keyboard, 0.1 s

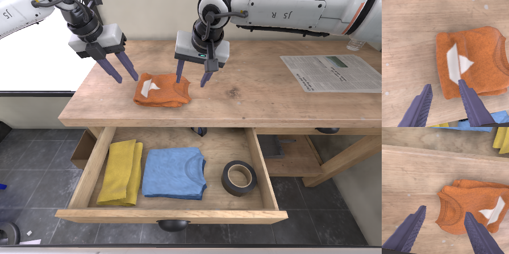R 0 324 452, -19 90 38, -98 -21 0, 71. L -218 326 471, 17 95 26, 99 -17 -1, 49. Base. Head 0 52. Camera 590, 0 79 62, 100 0 0

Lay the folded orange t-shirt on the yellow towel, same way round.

R> a3 f2 w6 l1 L> d1 f2 w5
